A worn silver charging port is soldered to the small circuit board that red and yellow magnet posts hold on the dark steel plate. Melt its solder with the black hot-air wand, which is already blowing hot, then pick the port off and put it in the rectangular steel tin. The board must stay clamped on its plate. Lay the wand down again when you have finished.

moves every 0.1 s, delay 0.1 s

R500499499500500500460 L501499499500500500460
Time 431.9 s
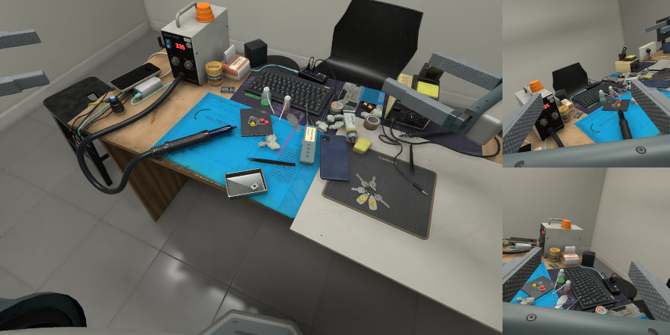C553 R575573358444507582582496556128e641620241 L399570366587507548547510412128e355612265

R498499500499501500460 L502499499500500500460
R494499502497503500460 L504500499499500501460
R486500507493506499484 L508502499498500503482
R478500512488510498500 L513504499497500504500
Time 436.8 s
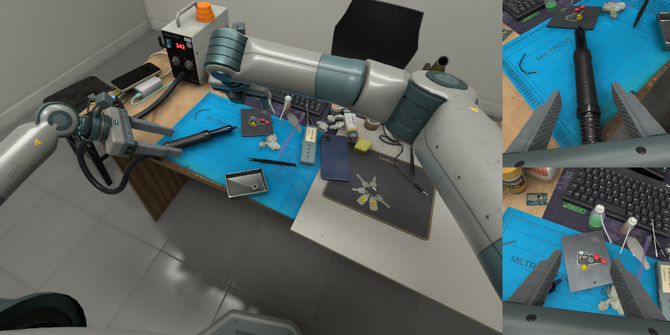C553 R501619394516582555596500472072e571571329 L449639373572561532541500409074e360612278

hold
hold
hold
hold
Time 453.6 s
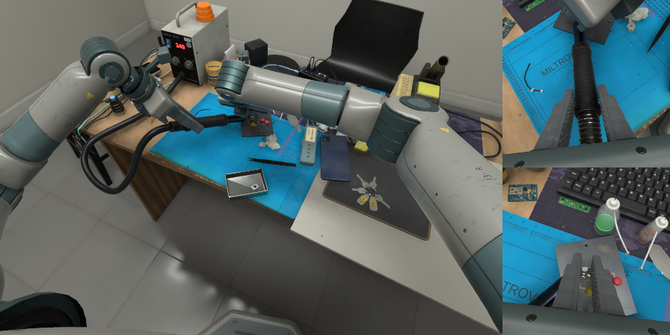C553 R503640406516582555596500472015e566581327 L464627378543585529556500417034e376606310

R501494499
hold
hold
hold
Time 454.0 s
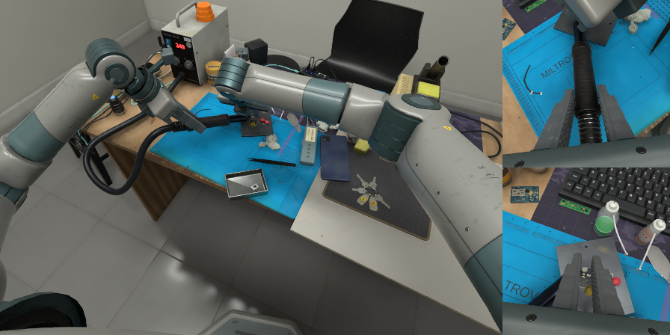C553 R502639406516582555596500472015e566580327 L465627379543585529556500417034e378606310

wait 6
L501498499499501501500
hold
hold
L500498498500500500500
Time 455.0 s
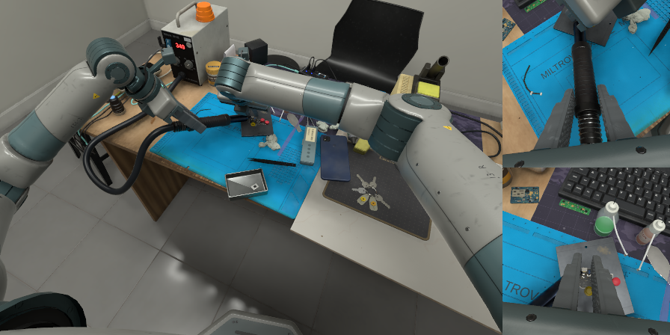C553 R502639406516582555596500472015e566580327 L465627379543586529556500417034e378606311

L500498498
hold
hold
hold
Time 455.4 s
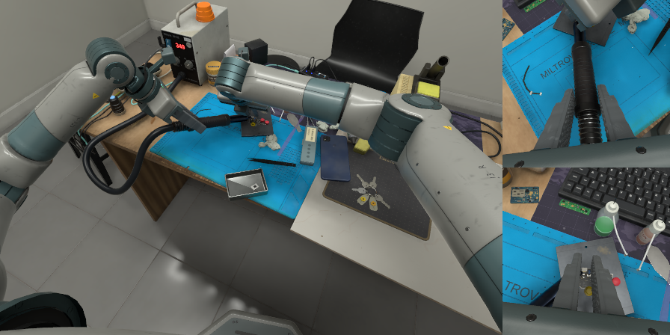C553 R502639406516582555596500472015e566580327 L465627379543586529556500417034e378606311

hold
hold
hold
hold
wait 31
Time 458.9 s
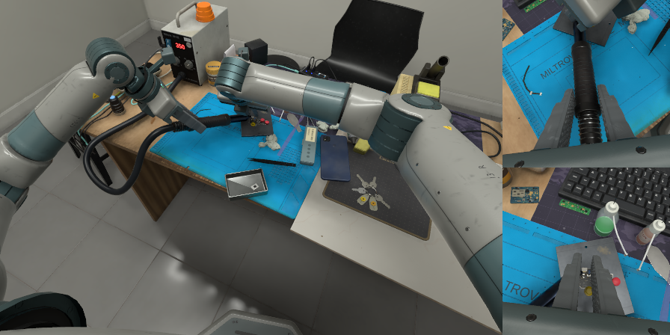C553 R502639406516582555596500472015e566580327 L465627379543585529556500417034e378606311

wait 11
L500497499500500501500
L501496499499500502500
L501496499499500503500
L501495499498500503500
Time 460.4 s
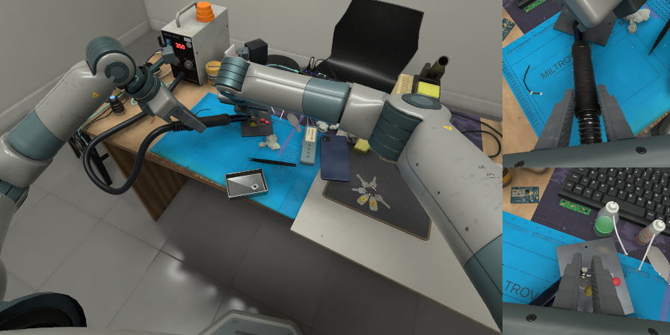C553 R502639406516582555596500472015e566580327 L465627379543586528556500417034e378606311

L501495499499500503500
L501495499499500503500
hold
hold
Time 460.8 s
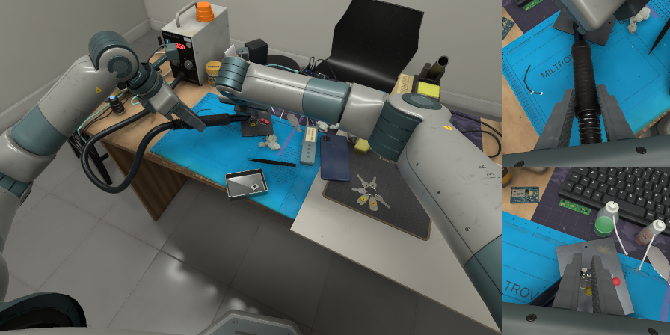C553 R502639406516582555596500472015e566580327 L465626379540588527556500417034e379605313

hold
hold
hold
hold
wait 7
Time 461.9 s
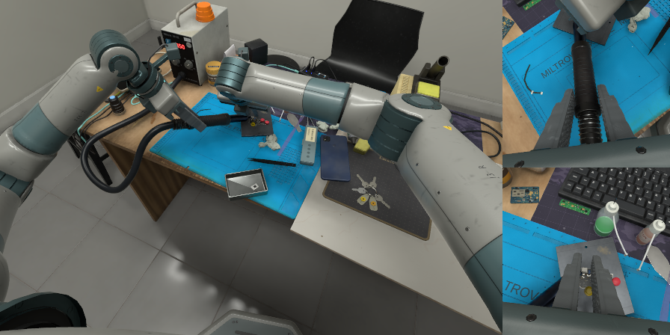C553 R502639406516582555596500472015e566580327 L465626379540588527556500417034e380605314

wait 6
R501501499 L498497497
R500503499 L497497496
R500505499 L495496495
R500504499 L496496495
R501503499
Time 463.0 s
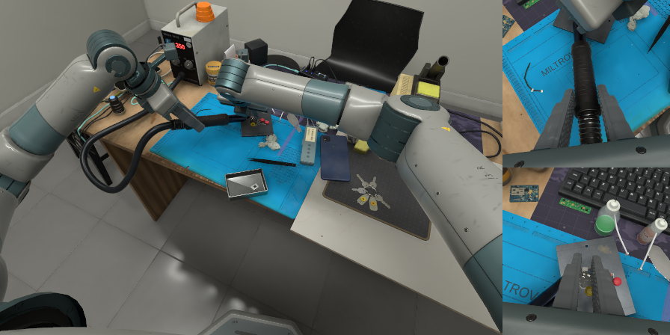C553 R502640406516582555596500472015e566580327 L464626378540588527556500417034e379605313

L499497497
hold
hold
hold
R500498498500500500497
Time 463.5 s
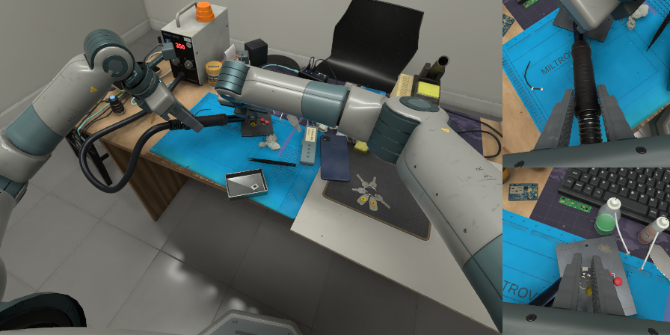C553 R502641406516582555596500472015e566581327 L464625378540588527556500417034e378604312

hold
R500498499500500500497
R501499499
R501499499500500500497
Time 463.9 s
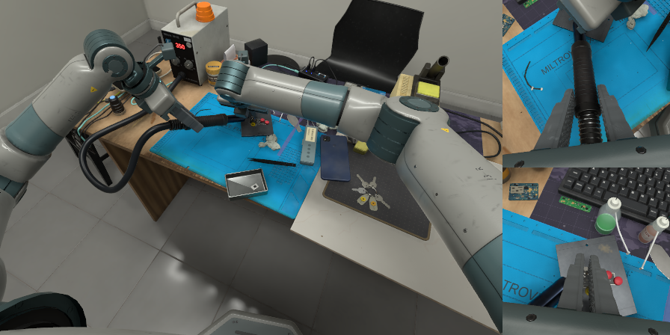C553 R502641406516582555596500472008e566581327 L464625378540588527556500417034e378604312

hold
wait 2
R501495499
R501492499
R501489499
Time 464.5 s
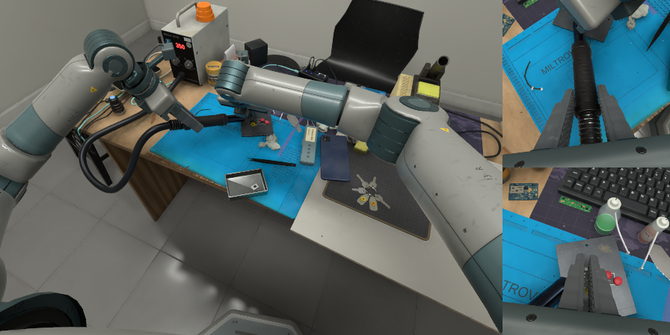C553 R502640406516582555596500472007e566581327 L464625378540588527556500417034e378604312

R501489499
R501491499
hold
hold
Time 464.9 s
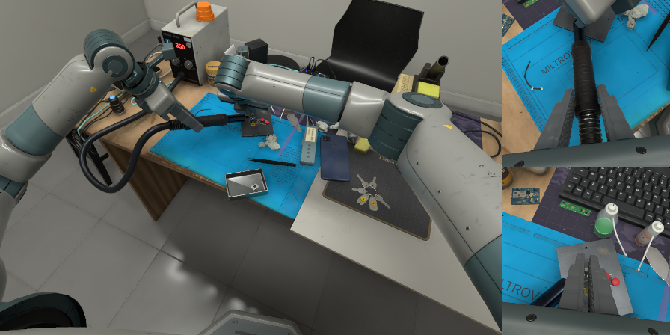C553 R502637406516582555596500473007e566579327 L464625378540588527556500417034e378604312

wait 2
R500494496 L499497497
R500489491 L496497496
R499481482 L492495493500500500500
R497476471500498500500 L488495491500501499500
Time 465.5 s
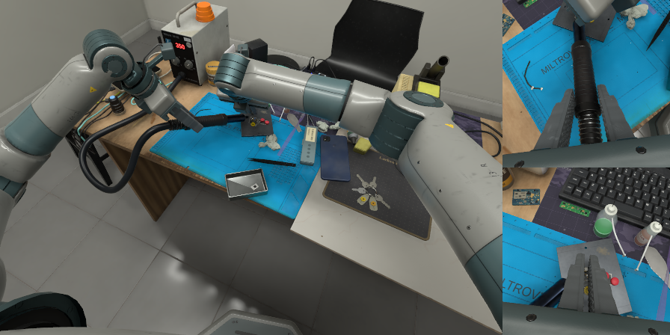C553 R502636405516582555596500472007e567578327 L463625377540588527556500417034e377604312

R495478457500494500500 L485498490502502497500e482502480
R494484445500491500500 L483504490503504494500
R493493436500488500500 L484510492505505491500
R492499431499486500500 L486514494506506490500
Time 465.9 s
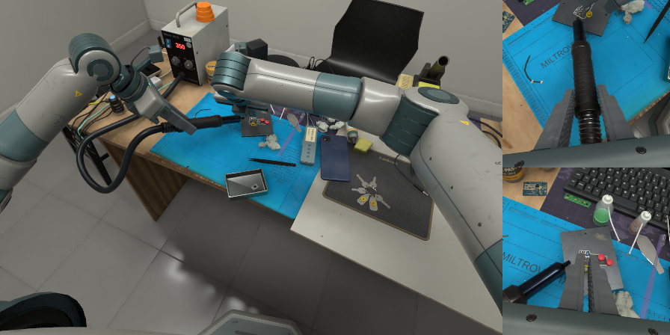C553 R501630394513582556597500477007e572577327 L459625375543586527554500416034e372604306

R492503428499485500500 L487516496507506489500
R492505427499485500500 L487516496507506489500
R491505426499485500500e513499498 L487516497507506489500
R492505428499485500500e509492500 L487516497507506489500
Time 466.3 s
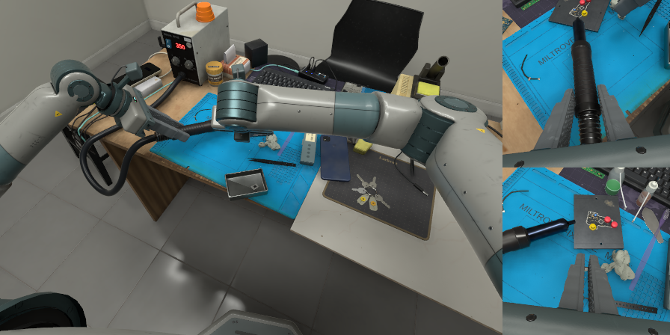C553 R498630372504582558600500493007e580580325 L455630374556578529548499412034e364606294

R493504433499486499500e506490502 L489515497506505490500
R494504441499488499500 L490513497505504491500
R496503455499491500500 L493509497504503494500
R497502468499494500500 L495506498503502496500
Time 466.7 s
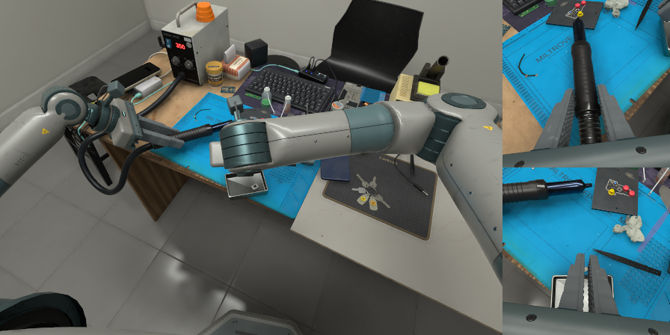C553 R495631351495582557600500508007e582578326 L451636373567568531542499409034e360609284

R499501481 L497502499
R499501490499498500500
L499499499500500499500
hold
